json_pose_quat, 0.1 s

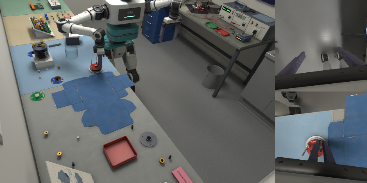R 391 -362 49, 0 0 -100, 97 -25 0, 16. L 491 155 235, 0 0 -100, 0 -100 0, 128. Base. Camera 1536 -821 948, -59 44 -68, 50 86 11
{"right": {"position": [0.391, -0.362, 0.049], "rotation": [0.000, -0.792, -0.611, 0.002], "gripper": 0.016}, "left": {"position": [0.491, 0.155, 0.235], "rotation": [0.000, 1.000, 0.001, 0.000], "gripper": 0.128}, "base": [0.000, 0.000, 0.000]}

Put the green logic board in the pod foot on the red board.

{"right": {"position": [0.391, -0.362, 0.072]}}
